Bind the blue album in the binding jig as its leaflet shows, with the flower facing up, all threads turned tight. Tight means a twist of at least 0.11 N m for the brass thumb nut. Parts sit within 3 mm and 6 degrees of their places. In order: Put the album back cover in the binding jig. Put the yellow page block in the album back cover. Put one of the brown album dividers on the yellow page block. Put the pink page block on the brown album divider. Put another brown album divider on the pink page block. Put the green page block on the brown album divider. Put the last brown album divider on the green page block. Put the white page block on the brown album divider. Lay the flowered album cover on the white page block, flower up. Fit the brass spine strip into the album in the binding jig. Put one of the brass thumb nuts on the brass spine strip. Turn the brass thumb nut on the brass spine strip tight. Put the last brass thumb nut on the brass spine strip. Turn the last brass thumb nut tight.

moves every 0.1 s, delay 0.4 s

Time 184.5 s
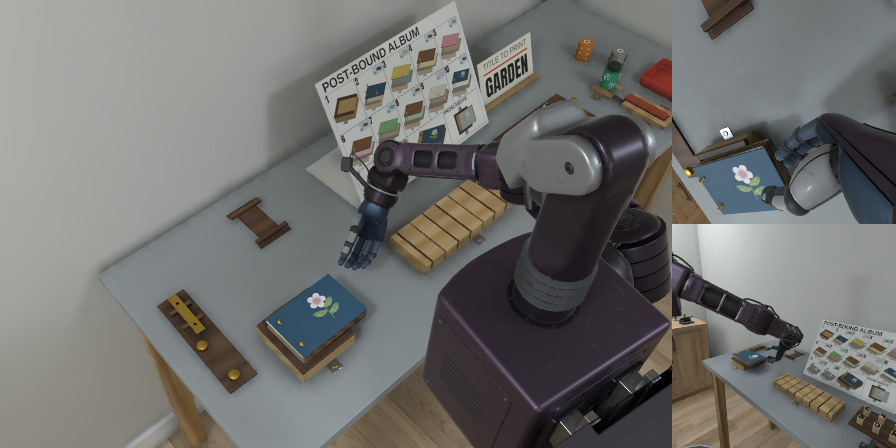C551 R502749437455521413500597524037t512515605i518564606m504564605r490564602l477565592e575688433

hold
hold
hold
hold
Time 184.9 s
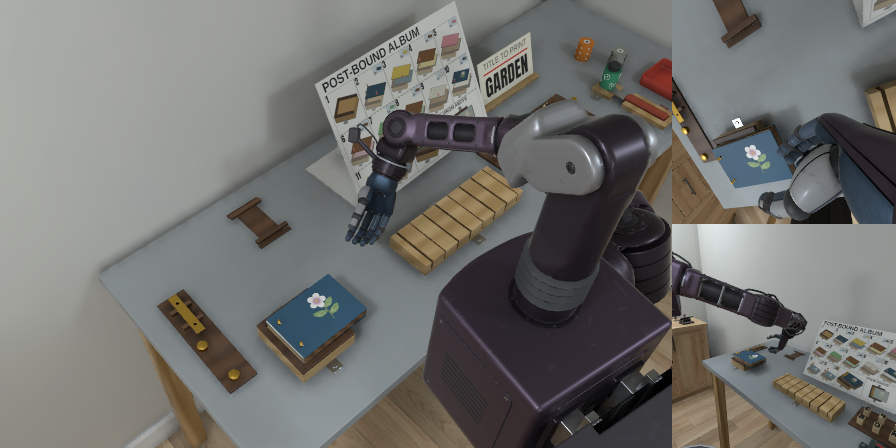C551 R505735439455522414500597524040t512513605i518566605m504566605r490566602l477568592e580682436

R500499498
R500494498e499493501
R499487499e499486501
R499481499e499481500
R500481498e499481500
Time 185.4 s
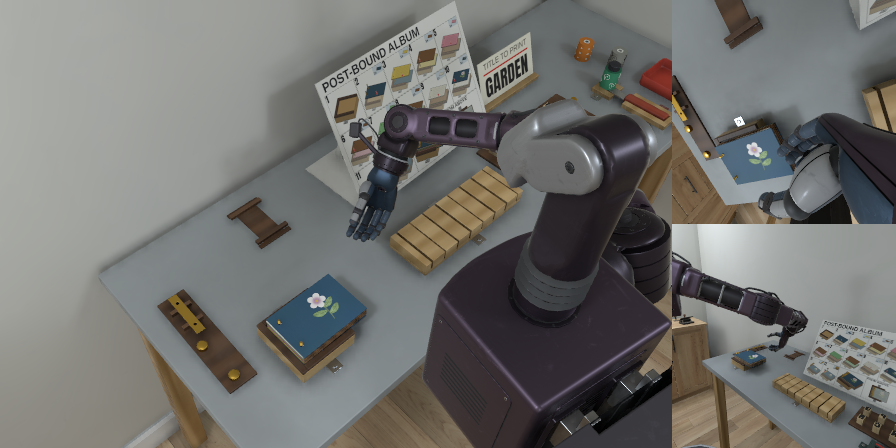C551 R505734439455521413500597524040t512513605i518566605m504566605r490566602l477568592e580682436

R500485498e500485500
hold
hold
hold
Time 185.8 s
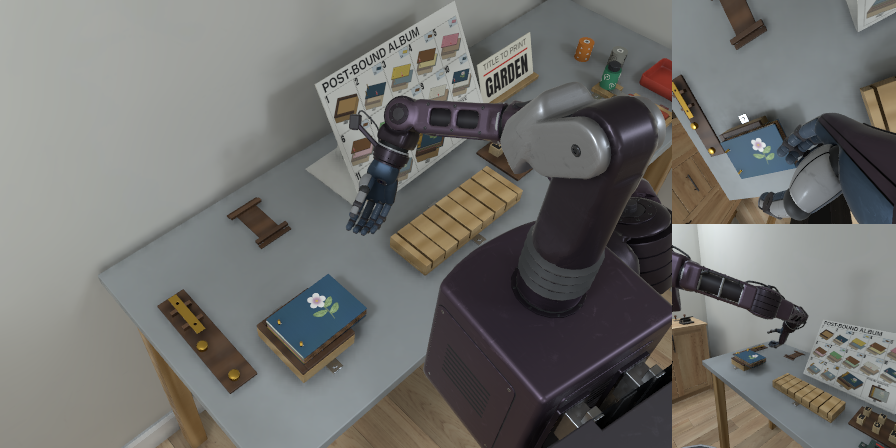C551 R505727439455521413499597524040t512513605i518566605m504566605r490566602l477568592e580675436

B500500503
B500500510
B500500520
R499499499 B501501530
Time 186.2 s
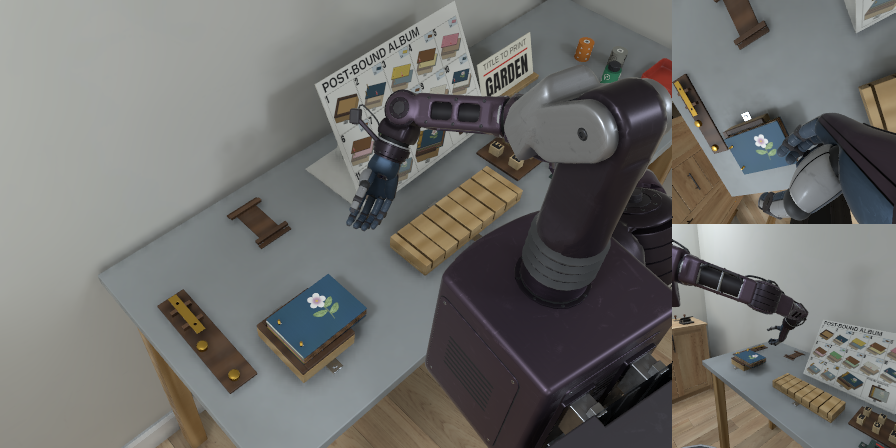C551 R505726439455521413500597524040t512513605i518566605m504566605r490566602l477568592e580673436

B501501539
B501501548
B501501555
B501501562
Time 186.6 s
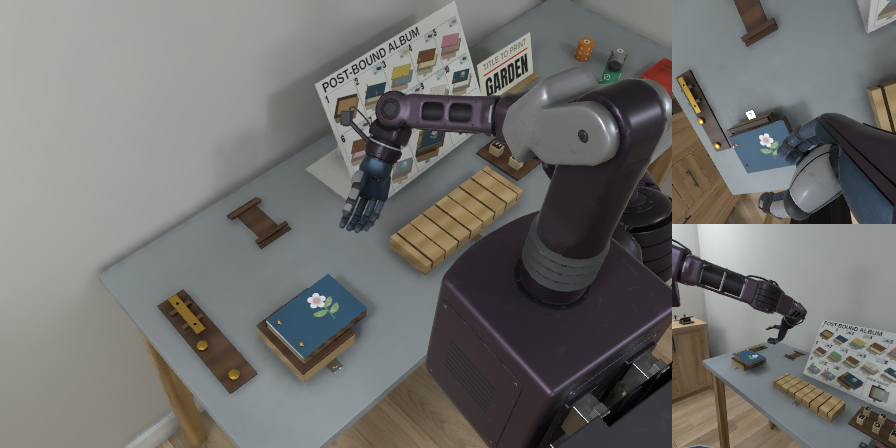C551 R499726437459521411498597524040t512513605i518566605m504566605r490566602l477568592e574673437

B501502568
B501502575
B502502578
B502501582
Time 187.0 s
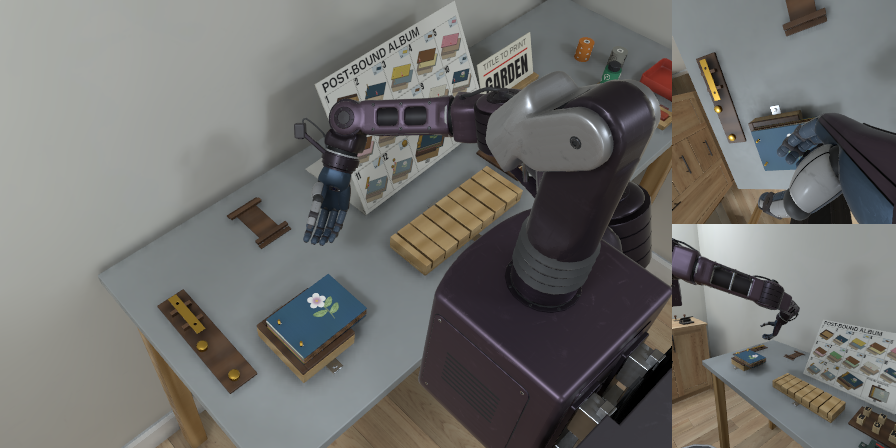C551 R479726425476521405494597523040t512513605i518566605m504566605r490566602l477568592e555673439

B502501582
B501502584
B501502584
B501502582
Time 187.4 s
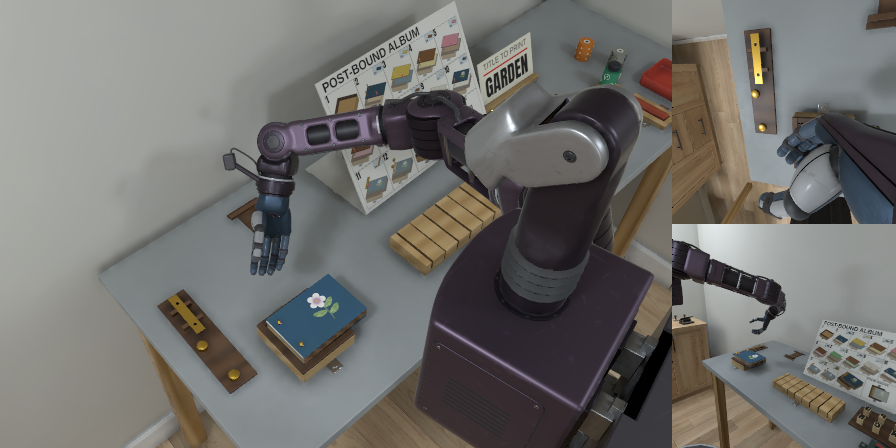C551 R459726408496521402489597521040t512513605i518566605m504566605r490566602l477568592e529673436

B502502578
B502502574
B501501568
B501501563
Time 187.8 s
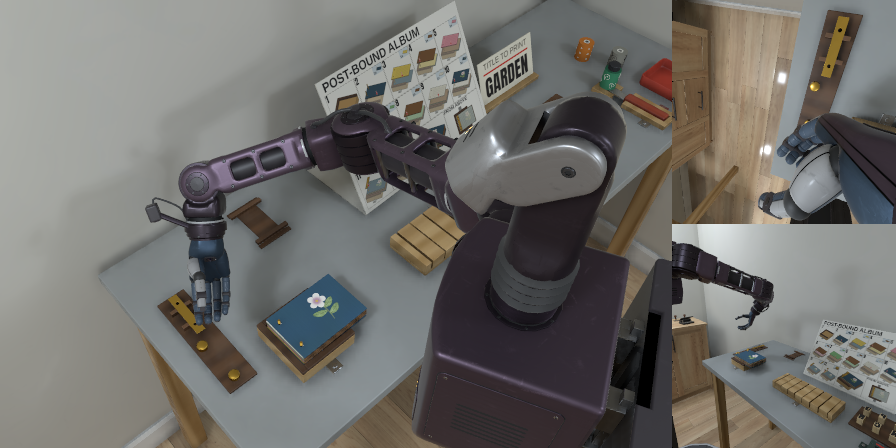C551 R441726382520521404485597518040t512513605i518566605m504566605r490566602l477568592e502673427

B501501556
R501499499501500500500 B501501549
B500501540
B500501531
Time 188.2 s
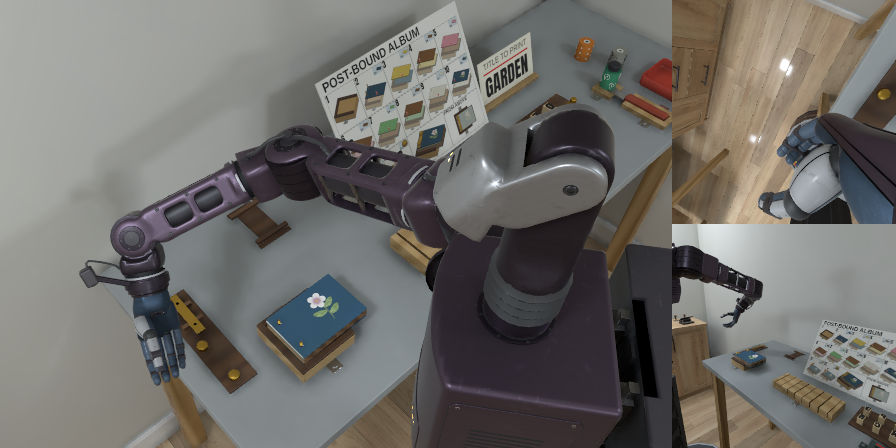C551 R431726358539521410481597515040t512513605i518566605m504566605r490566602l477568592e481673414

B501500521
B501500511
R501500500
hold
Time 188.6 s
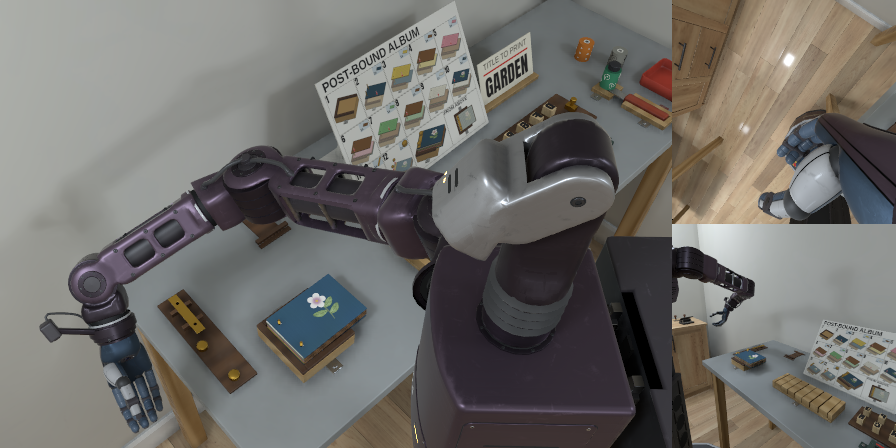C551 R428726343550522416480597513040t512513605i518566605m504566605r490566602l477568592e471673405

hold
hold
hold
hold
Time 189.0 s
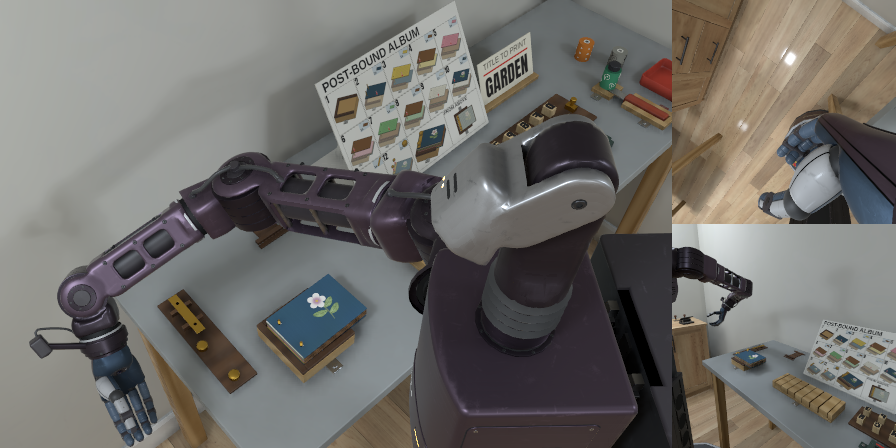C551 R427726341552522417479597513040t512513605i518566605m504566605r490566602l477568592e469673403

Rt500498501i499504501m500496499r500499500
Rt500491501i498511501m500483490r500487495l501494500
Rt500483500i496518500m501473473r501472480l503479493
Rt500480498i496519497m501477465r502470464l506466477
Rt500485498m501487471r502481462l504473463
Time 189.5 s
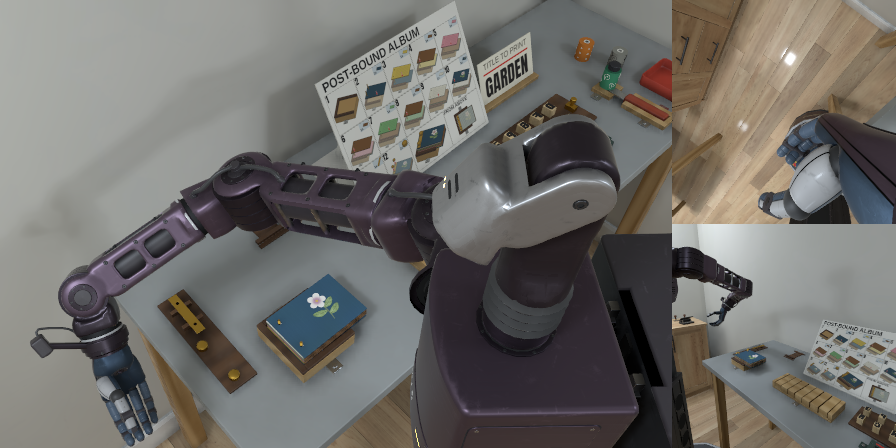C551 R427726341551522417479597513041t512512605i518566606m504565605r490566602l477568592e469673403

Rm501498485r501494473l503486468
Rm500498494l500498480
Rm500500496
R501500500t501504501i500496500r500500498
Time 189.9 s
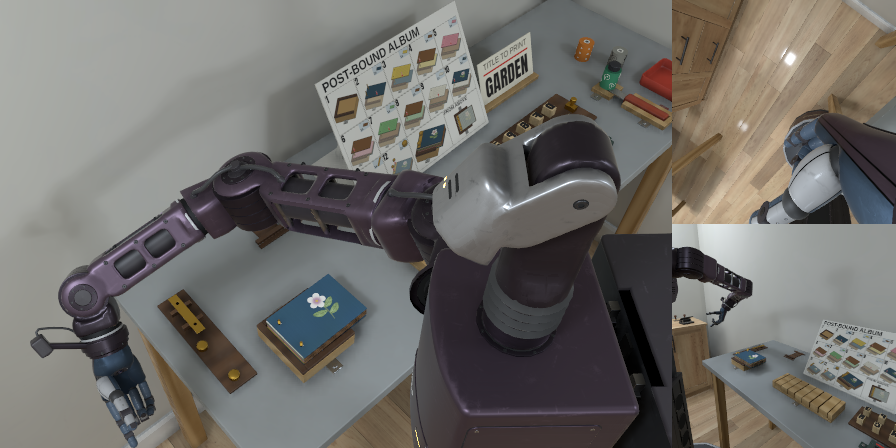C551 R427726341551522417479597513056t512493604i513586605m505537571r491534568l482534571e469673403

R500501504503500504500t501510499i500489493
R499503509506499508500t501513494i500489490
R498505513508499512500t500513488i500492488
R497507516510499514500t499511488i500493490
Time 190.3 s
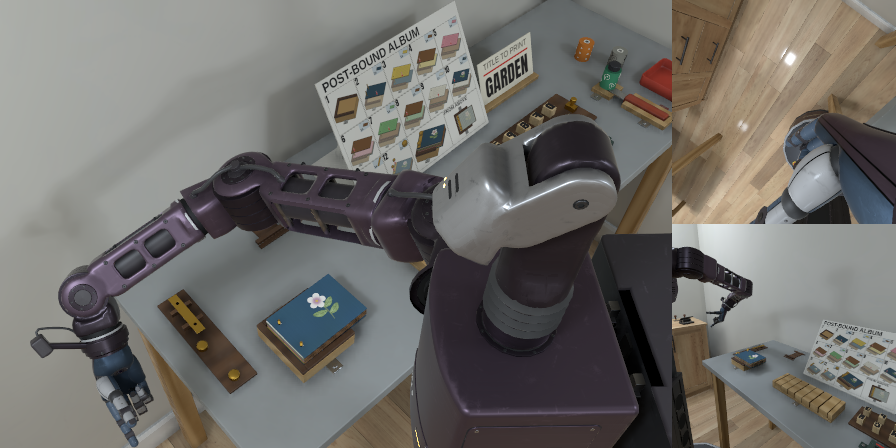C551 R427726341551522417479597513057t512491604i513584605m505536563r492533556l482532551e469673403

R497508518511498515500t500511492i501490495
R497507518511498516500t501511496i501490497
R497508518510498516500t501505499i500499498l500500499
R497507517510498516500t501508498i501493498m500500498r500501499l501501498
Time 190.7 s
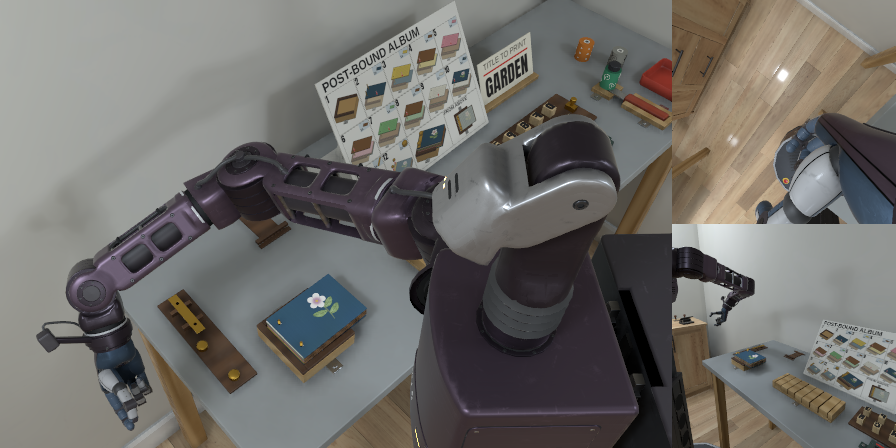C551 R426729346548538421465591523034t513507594i513571594m505537563r492533555l482532551e471670408

R497507517510497516500t500501500i500497500m500500499r500501500l501500500
R497506517510497517500t500501500
R497507517509497517500t500500501m500500501r500500501l500500501
R497507517509496517500t500504498i501494498m500500499r500500499l500500499
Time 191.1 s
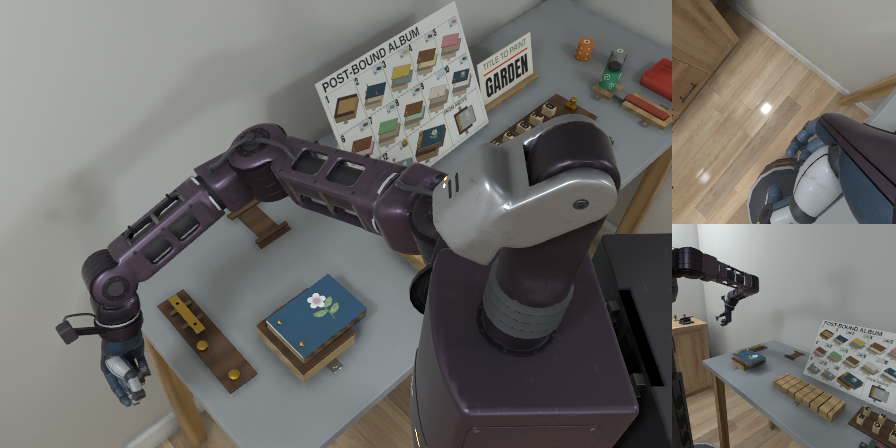C551 R424733355539559430445576534020t514517591i514563591m505537562r492534555l482533550e474668414

R498507517509495516500t500501500i500501500m500500501r500499500l500500499e510496511
R498506517509495516500i500501501l500500499
R497506517508495516500r500500501l500500501
R498508517508494517500
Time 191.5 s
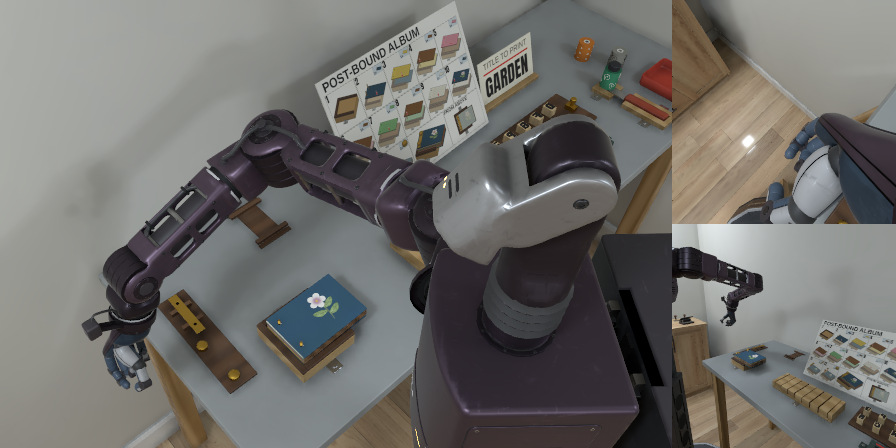C551 R422737363526576441427556539016t514519591i514558591m505537562r492534555l482533550e479666419

R498507517508494517500
R498507516508493516500
R498506517507492516500
R498507517507491516500
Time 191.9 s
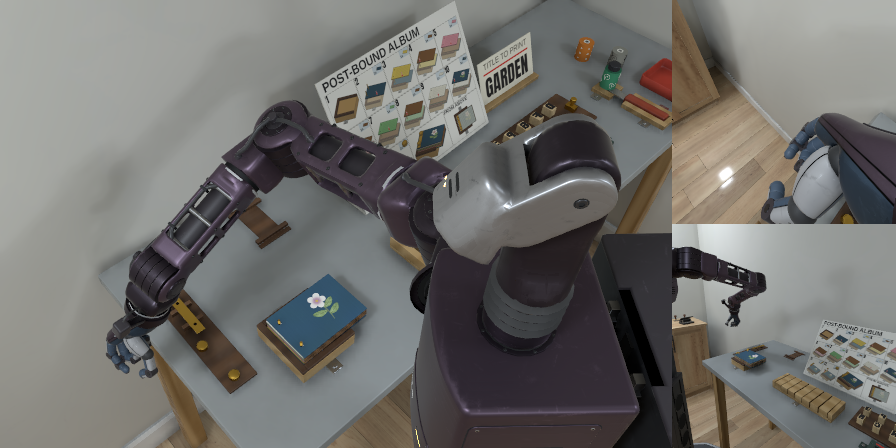C551 R420740371511587452413532538016t514519591i514559592m505537563r492534556l482533550e483666423

R498507518507491515500
R499507518507490515500
R499507518507489514500
R500508519507488513500
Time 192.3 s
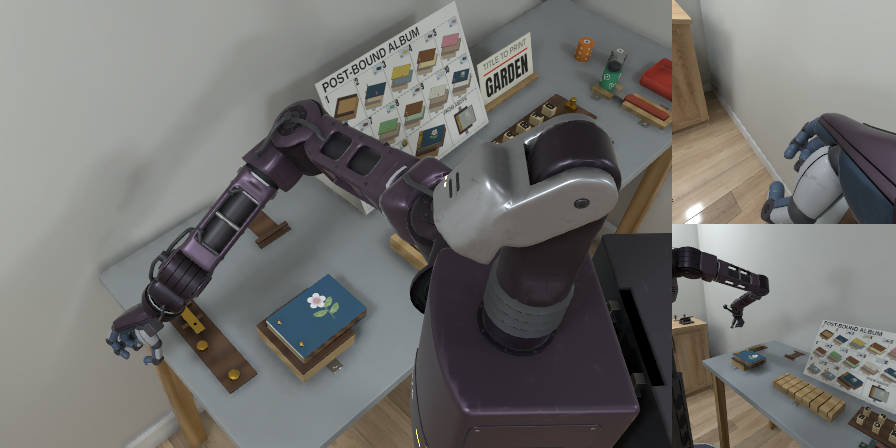C551 R419743378495592462405507530016t514519591i514559592m505537563r492534556l482533550e489669426

R500509519507486512500
R501509519507486511500
R502508519507487508500
R502508517506488506500
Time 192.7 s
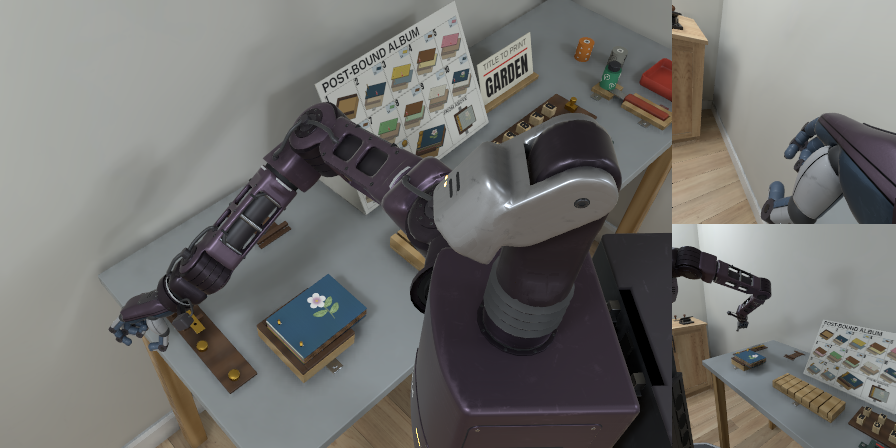C551 R418746386482594470402486514016t514519591i514559592m505537563r492534556l482533550e495673429

R502507514506488504500
R503508514506488503500
R504509516507487501500
R505511518507485500500
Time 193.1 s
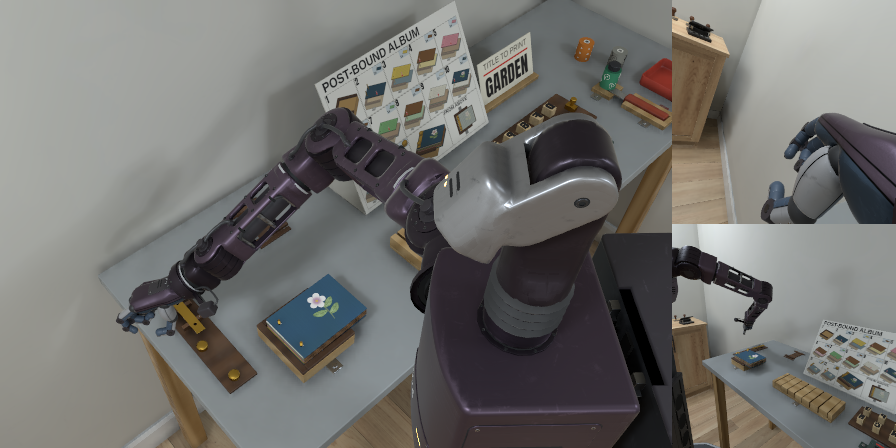C551 R418750395476594475404473493016t514519591i514559592m505537563r492534556l482533550e500677430

R506512520508484498500
R508514520509484497500
R508514520510484495500
R509514519510485494500e490502494
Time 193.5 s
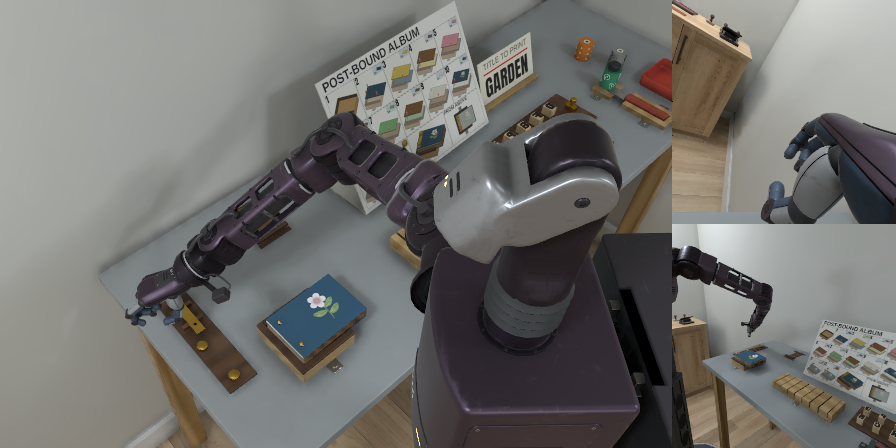C551 R420754402479595479408473471016t514519591i514559592m505537563r492534556l482533550e501678430

R509513518510486493500e489503493
R510514516510487492500
R508511513508490493500
R506508509506493495500
